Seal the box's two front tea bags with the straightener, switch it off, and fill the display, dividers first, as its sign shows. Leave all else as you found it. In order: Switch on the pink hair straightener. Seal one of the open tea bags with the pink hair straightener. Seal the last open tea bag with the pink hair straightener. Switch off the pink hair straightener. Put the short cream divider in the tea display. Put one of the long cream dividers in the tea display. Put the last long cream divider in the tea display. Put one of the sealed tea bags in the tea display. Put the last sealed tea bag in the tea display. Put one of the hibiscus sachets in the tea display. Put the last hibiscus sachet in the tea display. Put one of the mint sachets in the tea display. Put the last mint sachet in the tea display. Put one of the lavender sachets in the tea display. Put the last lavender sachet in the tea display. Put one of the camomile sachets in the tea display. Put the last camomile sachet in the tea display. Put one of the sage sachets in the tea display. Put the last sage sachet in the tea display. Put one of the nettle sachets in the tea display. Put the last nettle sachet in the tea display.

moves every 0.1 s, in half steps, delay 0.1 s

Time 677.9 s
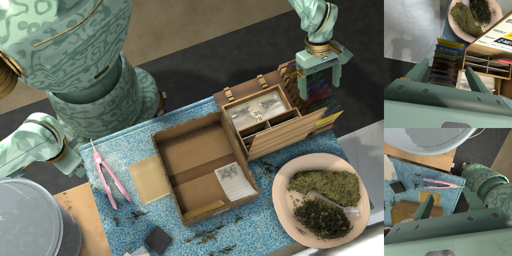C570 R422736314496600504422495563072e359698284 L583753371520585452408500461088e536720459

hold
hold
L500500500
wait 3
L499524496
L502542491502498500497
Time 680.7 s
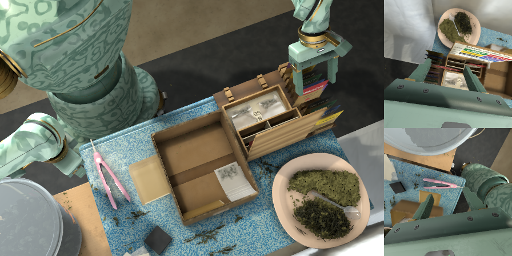C570 R422736314496600504422494563072e359698284 L567728358521586453408501460079e538708449

L414500443
L411500442
L413504441
L425522449
L443538458
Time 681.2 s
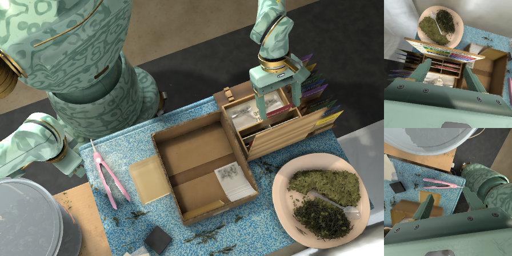C570 R422736314496600504422495563072e359698284 L547728344521586453408501460079e538707440

L468556474
L489560486
L501542496
hold
hold
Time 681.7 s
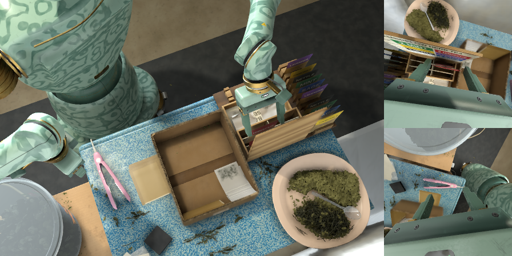C570 R422736314496600504422494563072e359698284 L542740339521586453408500460079e537712435

hold
hold
L501502496498500498500
L504502489496500499500
L506504487493500497500
L506504489493500497500
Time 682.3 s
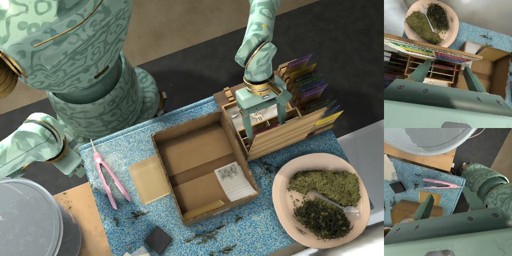C570 R422736314496600504422495563072e359698284 L543740337522584451408500460079e537714434

L503502493
L500504498
L498516500502500502500
L498528502507500503500
L500536500507500503500
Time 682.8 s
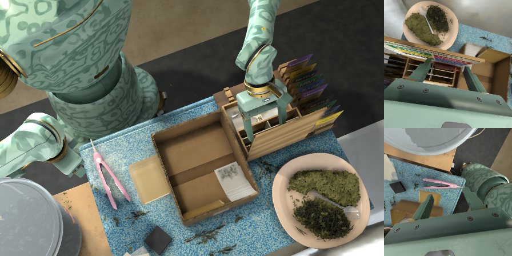C570 R422736314496600504422495563072e359698284 L543744336521585451408500460079e536715433

L500534500507500503500
L500528502502500502500
L498520502498500498500
L498516502495500497500
L498516500
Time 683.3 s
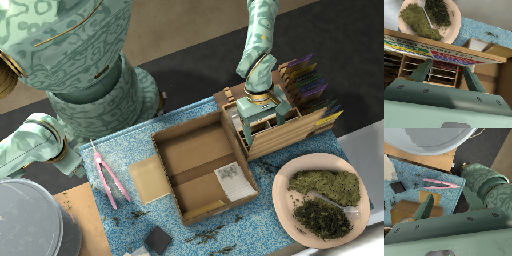C570 R422736314496600504422495563072e359698284 L543750336521585452408500460079e536718434

L500530500502500502500
L500542500507500503500
L500532502507500503500
L498514502
hold
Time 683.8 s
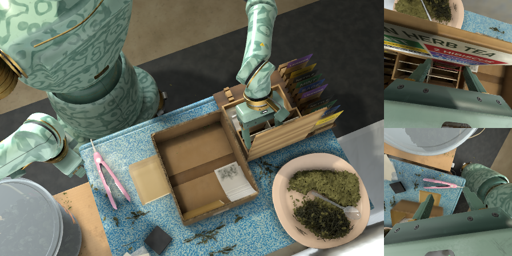C570 R422736314496600504422494563072e359698284 L543757336520587455408500460079e535721433

hold
hold
L498500500500500500506
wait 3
L500502502
hold
hold
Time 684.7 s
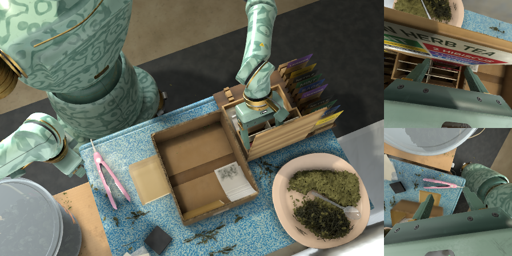C570 R422736314496600504422495563072e359698284 L543757336520587455408500460085e535721433

hold
L504488511
L517464533
L533460555498500500504
L548478570
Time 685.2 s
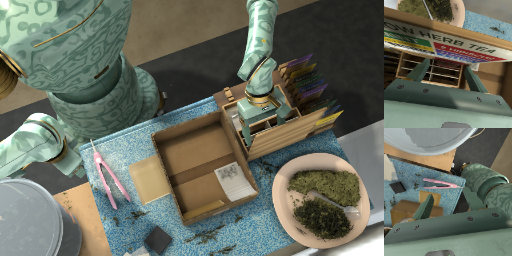C570 R422736314496600504422494563072e359698284 L545754339520587455408500460085e536719436

L558500580
L563504582500500498500
L563506582
L561504582
L561504582498500500500
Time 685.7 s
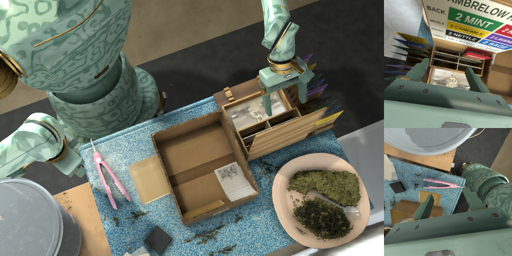C570 R422736314496600504422495563072e359698284 L561751362520586454408500460089e536718459

L563504582
L557506574
L546504560
L533502543
L519502525
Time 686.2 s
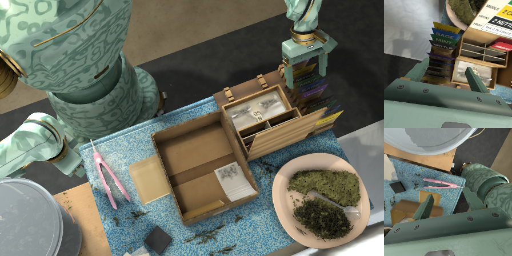C570 R422736314496600504422495563072e359698284 L575752380520586453408500461089e534718470

L509502513
L503502504500500498500
hold
hold
hold
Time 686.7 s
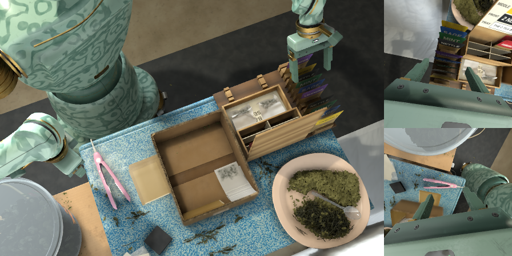C570 R422736314496600504422495563072e359698284 L578752383521586453408501461089e533717473

hold
L500516500
L500530498
L500532498
L500524498
hold
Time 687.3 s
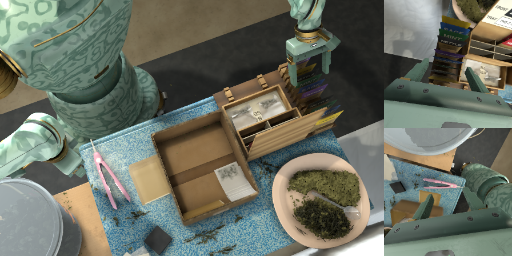C570 R422736314496600504422494563072e359698284 L578757383521586453408501461089e533719472

L500504500
hold
L498502500498500500497
hold
L500500502500500500497
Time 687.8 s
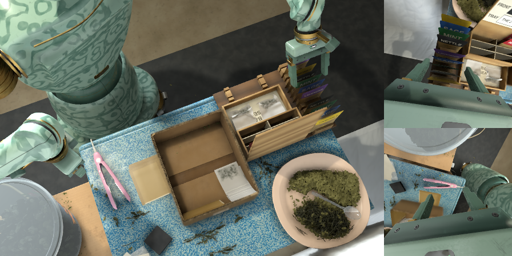C570 R422736314496600504422495563072e359698284 L578758382520585452408500461086e533720473

L500500502
L500502500500500500497
L498502500
L498502500500500500497
hold
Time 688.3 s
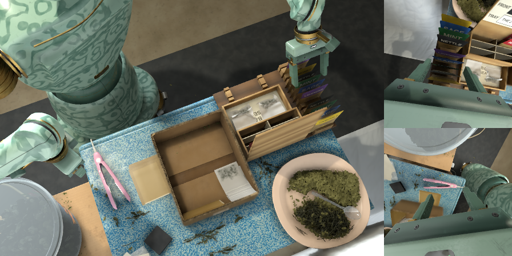C570 R422736314496600504422495563072e359698284 L578758382520586452408500461079e533720473

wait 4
L500480500
L500456500
L500428500
L498410500e508464488
L500400500e509458484
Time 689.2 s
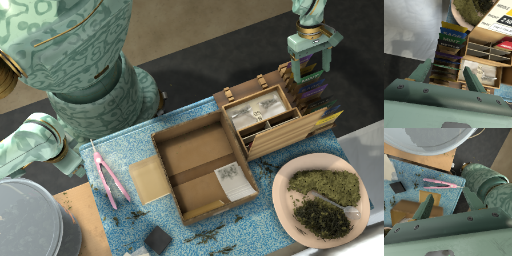C570 R422736314496600504422494563072e359698284 L578750382520586452408500461079e534717472

L497404494
L485430466
L474458438502500500500
L466482417
L462494410
